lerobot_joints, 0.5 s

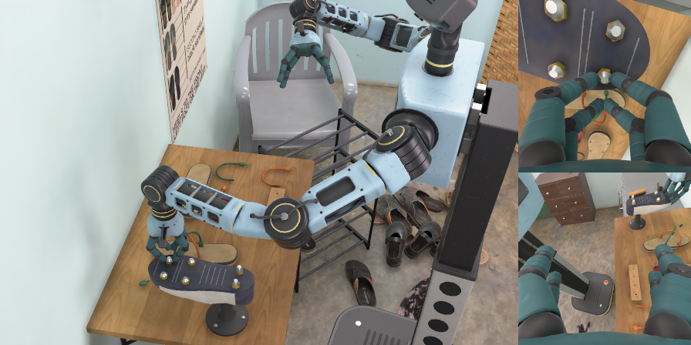R joints 48 51 -35 108 -55 88 -135, 389 -102 418, -30 80 -51, 95 24 -19, 112, tips 19 -66 131, 19 66 131, -19 66 131, -19 -66 131. L joints 54 44 -46 62 -120 92 30, 560 400 180, 0 1 -100, 92 39 1, 12, tips 19 14 130, 19 -14 131, -19 -6 131, -19 5 131. Torso joints 866. Base. Camera -13 1266 1341, 27 -70 -66, -93 -37 0
{"right_j1.pos": 48.1, "right_j2.pos": 50.8, "right_j3.pos": -34.5, "right_j4.pos": 108.2, "right_j5.pos": -55.4, "right_j6.pos": 87.8, "right_j7.pos": -135.1, "right_grip.pos": 100, "right_thumb_x.pos": 18.6, "right_thumb_y.pos": -65.9, "right_thumb_z.pos": 131.2, "right_index_x.pos": 18.6, "right_index_y.pos": 65.7, "right_index_z.pos": 131.2, "right_middle_x.pos": -18.6, "right_middle_y.pos": 65.7, "right_middle_z.pos": 131.2, "right_ring_x.pos": -18.6, "right_ring_y.pos": -65.7, "right_ring_z.pos": 131.2, "left_j1.pos": 54.1, "left_j2.pos": 44.2, "left_j3.pos": -46.4, "left_j4.pos": 61.6, "left_j5.pos": -120.2, "left_j6.pos": 91.6, "left_j7.pos": 30.4, "left_grip.pos": 11, "left_thumb_x.pos": 19.0, "left_thumb_y.pos": 14.1, "left_thumb_z.pos": 130.4, "left_index_x.pos": 18.6, "left_index_y.pos": -14.4, "left_index_z.pos": 130.6, "left_middle_x.pos": -18.6, "left_middle_y.pos": -6.5, "left_middle_z.pos": 131.2, "left_ring_x.pos": -18.6, "left_ring_y.pos": 4.6, "left_ring_z.pos": 131.2, "t1.pos": 865.9, "forward.pos": 0.0, "left.pos": 0.0, "turn_left.pos": 0.0}

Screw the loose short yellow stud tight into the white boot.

{"right_j1.pos": 48.2, "right_j2.pos": 50.7, "right_j3.pos": -34.6, "right_j4.pos": 108.1, "right_j5.pos": -55.5, "right_j6.pos": 87.9, "right_j7.pos": -135.1, "right_grip.pos": 100, "right_thumb_x.pos": 18.6, "right_thumb_y.pos": -65.8, "right_thumb_z.pos": 131.2, "right_index_x.pos": 18.6, "right_index_y.pos": 65.7, "right_index_z.pos": 131.2, "right_middle_x.pos": -18.6, "right_middle_y.pos": 65.7, "right_middle_z.pos": 131.2, "right_ring_x.pos": -18.6, "right_ring_y.pos": -65.7, "right_ring_z.pos": 131.2, "left_j1.pos": 53.7, "left_j2.pos": 48.7, "left_j3.pos": -50.5, "left_j4.pos": 66.8, "left_j5.pos": -115.0, "left_j6.pos": 90.0, "left_j7.pos": -11.9, "left_grip.pos": 0, "left_thumb_x.pos": 18.2, "left_thumb_y.pos": 7.7, "left_thumb_z.pos": 128.0, "left_index_x.pos": 18.6, "left_index_y.pos": -3.7, "left_index_z.pos": 126.8, "left_middle_x.pos": -18.6, "left_middle_y.pos": 6.2, "left_middle_z.pos": 125.4, "left_ring_x.pos": -18.6, "left_ring_y.pos": -8.2, "left_ring_z.pos": 125.4, "t1.pos": 865.8, "forward.pos": -0.1, "left.pos": 0.0, "turn_left.pos": 0.0}
